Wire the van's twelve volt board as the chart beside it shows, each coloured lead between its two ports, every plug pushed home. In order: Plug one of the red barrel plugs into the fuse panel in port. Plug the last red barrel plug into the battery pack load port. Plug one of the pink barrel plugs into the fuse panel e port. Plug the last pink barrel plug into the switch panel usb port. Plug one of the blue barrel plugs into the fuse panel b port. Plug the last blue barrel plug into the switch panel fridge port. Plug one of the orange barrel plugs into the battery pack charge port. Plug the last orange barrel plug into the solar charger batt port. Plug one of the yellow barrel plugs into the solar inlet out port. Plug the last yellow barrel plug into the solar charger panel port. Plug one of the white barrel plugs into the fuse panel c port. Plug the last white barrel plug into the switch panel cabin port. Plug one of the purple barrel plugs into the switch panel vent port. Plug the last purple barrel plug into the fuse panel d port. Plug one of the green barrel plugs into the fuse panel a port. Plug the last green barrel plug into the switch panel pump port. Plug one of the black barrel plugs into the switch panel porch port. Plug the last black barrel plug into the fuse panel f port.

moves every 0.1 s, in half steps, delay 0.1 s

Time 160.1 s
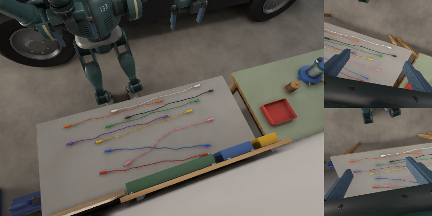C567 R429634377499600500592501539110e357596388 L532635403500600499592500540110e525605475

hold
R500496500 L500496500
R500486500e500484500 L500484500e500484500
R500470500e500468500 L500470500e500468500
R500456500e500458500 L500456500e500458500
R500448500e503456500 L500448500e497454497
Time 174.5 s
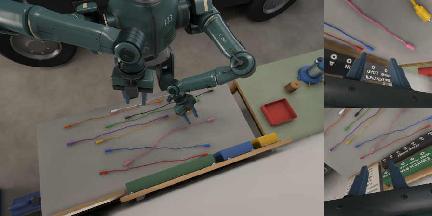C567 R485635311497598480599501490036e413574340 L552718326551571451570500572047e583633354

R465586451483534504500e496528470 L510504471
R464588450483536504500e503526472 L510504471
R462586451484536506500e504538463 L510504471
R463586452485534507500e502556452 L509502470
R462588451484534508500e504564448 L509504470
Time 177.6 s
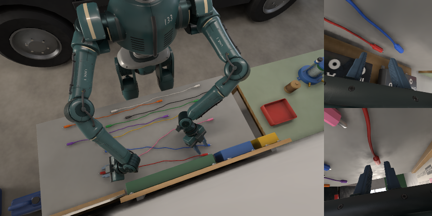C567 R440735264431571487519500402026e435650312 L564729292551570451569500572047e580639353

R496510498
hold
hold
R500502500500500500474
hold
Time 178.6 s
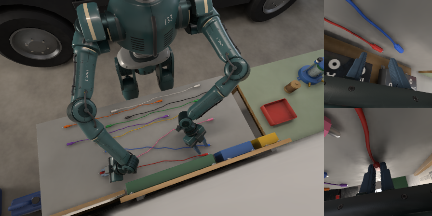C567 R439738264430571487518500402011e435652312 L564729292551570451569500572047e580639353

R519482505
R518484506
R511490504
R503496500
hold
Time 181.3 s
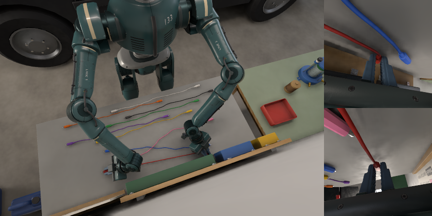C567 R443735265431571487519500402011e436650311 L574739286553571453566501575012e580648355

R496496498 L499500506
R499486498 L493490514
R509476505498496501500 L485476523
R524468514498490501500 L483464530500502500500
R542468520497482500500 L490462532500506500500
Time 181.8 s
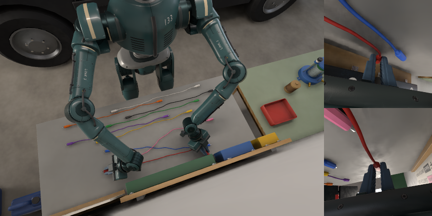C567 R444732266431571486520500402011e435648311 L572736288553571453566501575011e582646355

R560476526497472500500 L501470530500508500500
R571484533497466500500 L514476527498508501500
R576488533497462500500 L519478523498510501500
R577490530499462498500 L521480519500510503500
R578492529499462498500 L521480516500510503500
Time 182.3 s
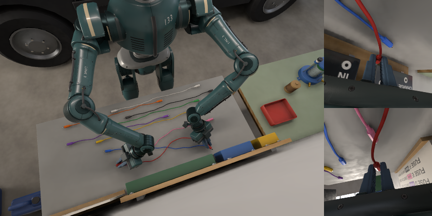C567 R462726273438570465547497412011e437642310 L573728296548570448572502569011e590639358

R580490528497462497500 L523480515500510503500
R580490525497462497500 L521482513498512501500e542494535
R582490524497462497500 L522480511497512503500e543502540
R585490521499462498500 L523482509498512504500
R586490523499462498500 L524480507498512504500
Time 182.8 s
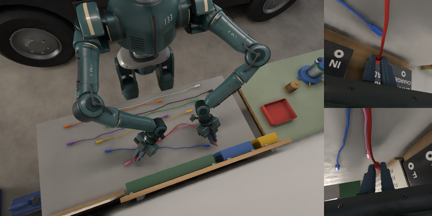C567 R483723280456571445574494433011e446639310 L579722299541571442579505562011e601635367

R586490523497462497500 L524482507497512503500e536496540
R586490523497462497500 L522484505497512503500e537504545
R589490523499460498500 L525484505500512503500e535502546
R587488524500460497500 L525484505500512503500e531500544
R584490524499462496500 L522486505498512504500e532510551
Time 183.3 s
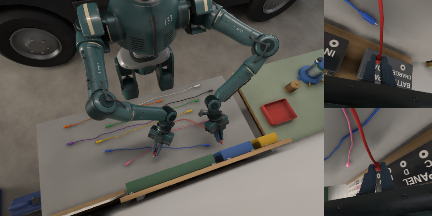C567 R504721285477570433591492460011e457638312 L585718301534571438584507553011e610633377

R587490524499462496500 L522490505498514504500e529514551
R586490525499462496500 L525494508498514504500e524504545
R586490525500462497500 L523498509498512504500e520502540
R586490525500462497500 L520498509497512503500e519506542
R587490524499462496500 L520500512498512504500e517510543
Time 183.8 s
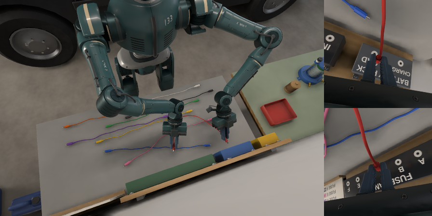C567 R528718293505570429599489497011e466636314 L592716303523571433590511542011e617635389

R587490524501460494500 L521504513498512504500e517512546
R581496516502464496500 L520508512498512504500e514514543
R573502504500470497500 L516508510498510504500e509512534
R555510494500478497500 L511504507498506501500e505506519
R533514486 L507502505500504500500e502502509
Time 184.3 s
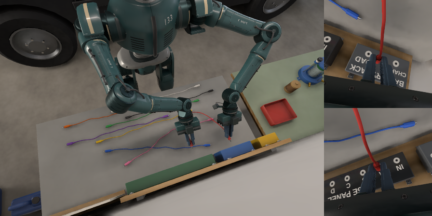C567 R550717296529570435595487527011e473635318 L598717306514570430593514533011e621638400

R514512486500496500500
R505506493500498500500
hold
hold
hold
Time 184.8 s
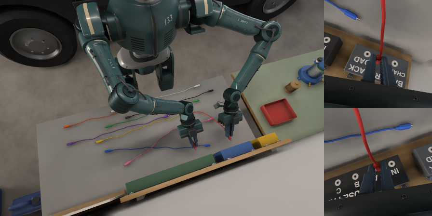C567 R553719294532570436594486531011e474637319 L598717306513570430594514532011e621638401

R515504496
R531510490
R548516486
R553518480e530544527
R541512474e519542520
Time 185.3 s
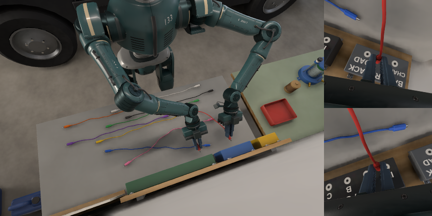C567 R558721293531570436594486531011e479640322 L598717306513570430594514532011e621638401

R523506471
R511502475
R506500479
R506496472
R507492461497500500500
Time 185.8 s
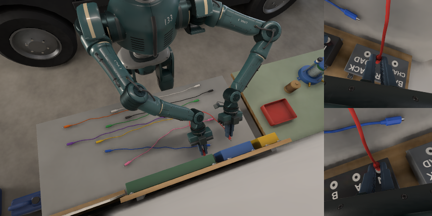C567 R565723286532570436594486531012e482647325 L598717306513570430594514532012e621638401

R504492463
R503492472
R501496486
R501498494496502498500
R500500497
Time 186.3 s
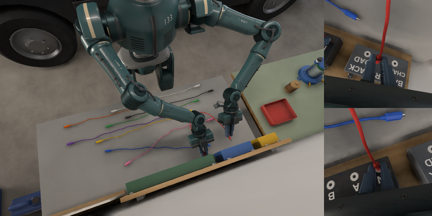C567 R565723284532571437594486531011e483647326 L598717307513570430594514532012e621638401

hold
hold
R499500496498500501514
hold
R500500497
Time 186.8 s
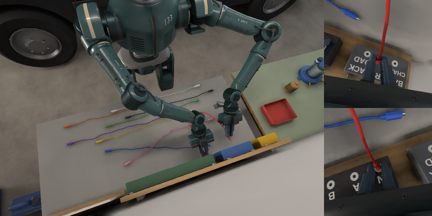C567 R565723284531570436594486531019e483647326 L598717306513570430594514532012e621638401

hold
R500498503 L500500500
R495490509
R488478517
R473468524500502503500 L498496510
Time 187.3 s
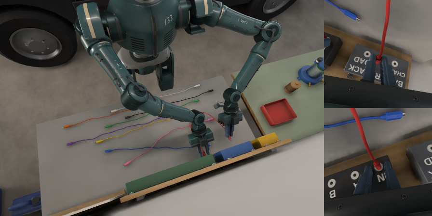C567 R565722285531570436594487531025e483647325 L598717306513570430594514532012e621638401

R456464526498506504500 L495494519498502501500
R447472515498508507500 L495498519
R449484503498510507500 L497506515
R463496496499508506500 L500514503
R481500495 L503516495
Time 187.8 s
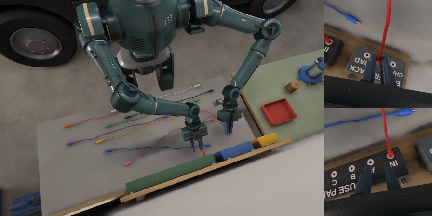C567 R555715289525570433596491527025e476638320 L598717310512570430594514531012e622638405

R493500498500502503500 L502510493
hold
hold
hold
L493506488
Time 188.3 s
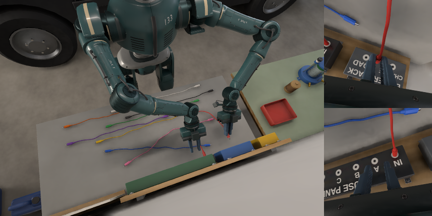C567 R552715288523570433597493525025e475638319 L598719309512570430594514531012e621640403

L484510474
L479516458499498498500
L481516451
L490510456499500498500
L499504464
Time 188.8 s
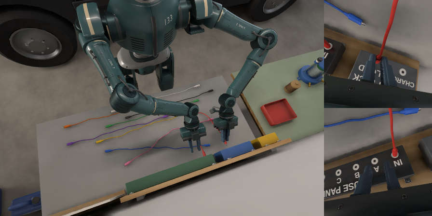C567 R552715288523570433597493525025e475638319 L594722300513569429594514532012e618643395

R500500500 L505500475
L508498481
L512496474499500498500
L521492462496498498500
L520492465
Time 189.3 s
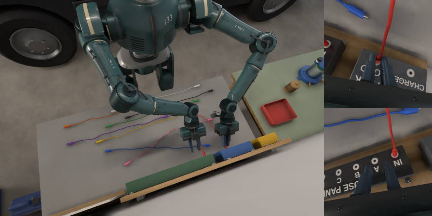C567 R552715289523570433597493525025e475638319 L594723295512570430594514530012e616643390

hold
L513494484495498497500
L506498492
L505498493e500498500
L506498492497498497500e498496494
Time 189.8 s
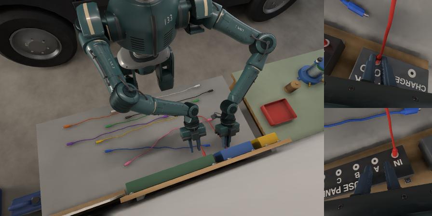C567 R552715289523570433597493525025e475638319 L595723294512570430594514531012e616643389

L506498492
hold
L502502499500500500500
hold
hold
hold
L500500500
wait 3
L500500500500500500515
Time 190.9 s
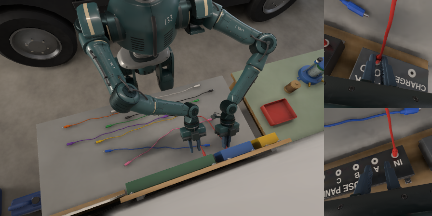C567 R552715288523570433597493525025e475638319 L594723294513570430594514531012e616642388

hold
hold
hold
hold
L499492506
L501482514497498500500
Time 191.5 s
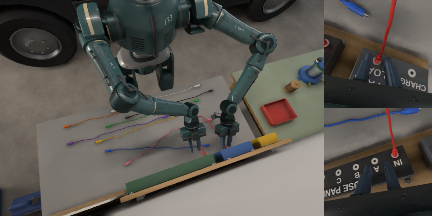C567 R552715288523570433597493525025e475638319 L594723294513570430594514531027e616642388

R492500499500504500500 L499468527499496498500
R480500498500508500500 L495458541500490500500
R463502496500514500500 L493458539502480499500
R447502495500522503500 L494468531502470496500
R432504493500528503500 L493478524502466496500
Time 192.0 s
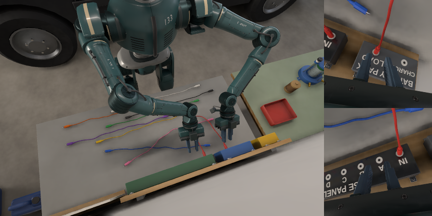C567 R549715288520570432598492521025e474637318 L594716300517569430592514536027e619639395

R428504492500530503500 L492486522502462496500
R427504493500530503500 L493492524503460497500
R428504494500532503500 L492498528505460496500
R430504493501532502500 L490502532505460496500
R428506494501530502500 L488506536502460496500
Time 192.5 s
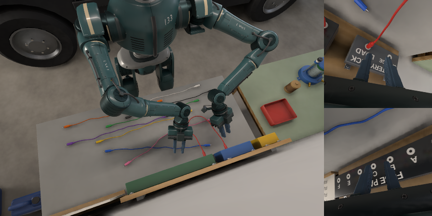C567 R532716286501570429600495496025e468637315 L592711307540570441576511564027e616641389

R427504493500530503500 L488508539502460496500
R428506494500530503500 L486510537503460497500e475516463
R428506494501532502500 L485514538504460499500
R428506494501530502500 L483514540503460497500
R429506496501530502500 L482514541503460497500e472516466
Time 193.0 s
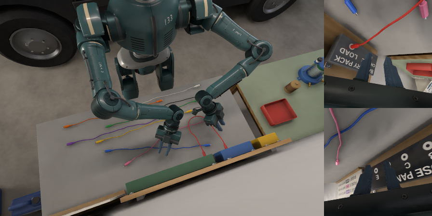C567 R511717285478571433594496466025e460638313 L588713318561570464545507589027e610645380

R431506497503530503500 L481512539504460499500e471500462
R431506497503530503500 L481512539504460499500e469490459
R432506496500530503500 L479512538504462499500e467488460
R432508499500530503500 L478512536504460499500e465490461
R433508501501530502500 L475512536503460500500e465490464
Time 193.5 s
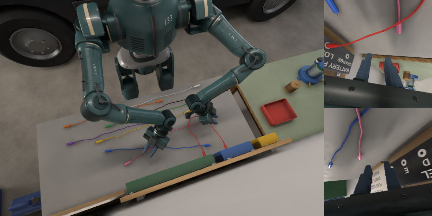C567 R492719284460571442581498442025e451639311 L583717328570570490510504599027e602646370

R435508499501530502500 L475514536503460500500e468488467
R436508498501530502500 L474514534503460500500e466488468
R446518490501526502500 L483522524503466500500e474498478
R457530479501520502500 L496534508503474500500
R471536474501512502500 L507540496501484502500
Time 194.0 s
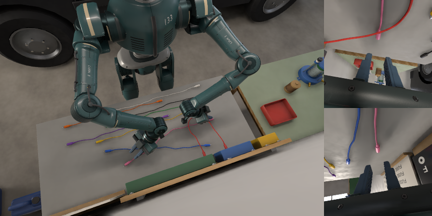C567 R476721283445571455563499423025e443641310 L576721337569570516476501597027e594644362

R486532473 L512536490
R495522481 L511524488
L506510495500500500500
hold
L500500500
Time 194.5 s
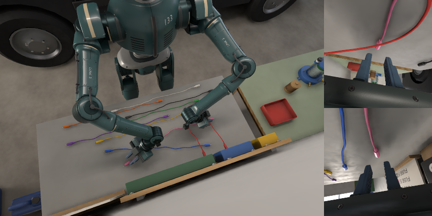C567 R472728278443570458559500419025e443645311 L579729335567571522469500595027e592648361

L500500500500500500494
R496510495500502500500 L506512501
R490528490500506500500 L517530502500502500500
R484540487 L524540504
R484536487500504500500 L525538505500502500500
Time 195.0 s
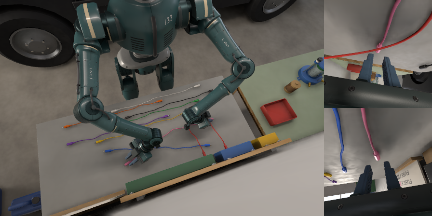C567 R470732276442570460557500418025e443647311 L581733336567570522469500595021e592649362

R488524492 L520524496
R493512495 L516512482
R497510497 L509508480
R499514498 L501514489
R500512500 L500512497
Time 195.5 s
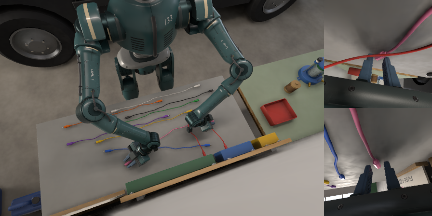C567 R468737275441570460556500417025e444651312 L585738333568570522469500595021e591652362

hold
L502504499
hold
hold
R500502500500500500475 L502504499500500503480
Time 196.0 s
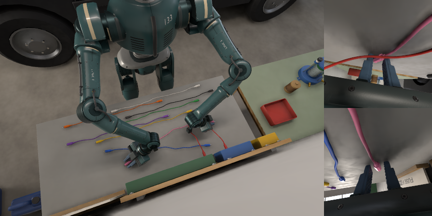C567 R468738275441570460556500417025e444652312 L585739333568570522470500595020e591653362

hold
hold
hold
hold
R501494504 L498494504500502500500
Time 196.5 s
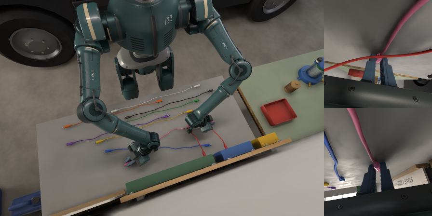C567 R468738275441570460556500417011e444652312 L585739333567571521470500595011e591653362

R502480509 L494482505
R497464521502496499500 L489464512500506500500
R483454540503492500500 L481452524500514500500
R464456560503486503500 L474450537499522498500
R450462575503482503500 L471456550497530497500
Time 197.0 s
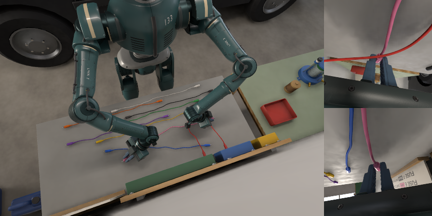C567 R467732279443571459559501419011e439646311 L582732335568571517475501597011e594649363

R442468581504480505500 L467460551496534498500
R439468584504480505500 L460462546497536500500
R441466577504478505500 L447466533497536500500
R445464571504478505500 L437468521496536498500
R453466559504476505500 L427472503494538499500
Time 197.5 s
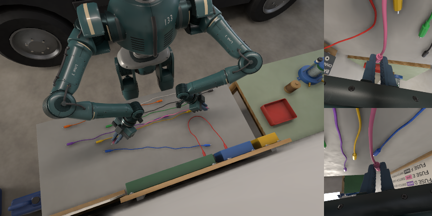C567 R451721302450571450574505433011e423638311 L570721347570571490509505599011e596642364

R462466545501476504500 L419478484496538501500
R472466526500474503500 L413484463496538501500
R482466510501474502500 L410490447494538502500
R495468494501474502500 L411494433493538504500
R505470478500474500500 L415498422494538505500
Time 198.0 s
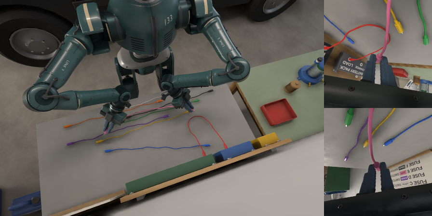C567 R444712310462571441588507453011e411630314 L548716339561570463542510590011e582641354

R513470466499474498500e458476519 L419500414495538504500
R518470459499474498500e447486523 L421502407494540505500
R522472454499472498500e445496527 L424502404495540507500
R525472448497472497500e440502531 L428504403495540507500
R525470448499472496500e445504534 L430502402495538507500
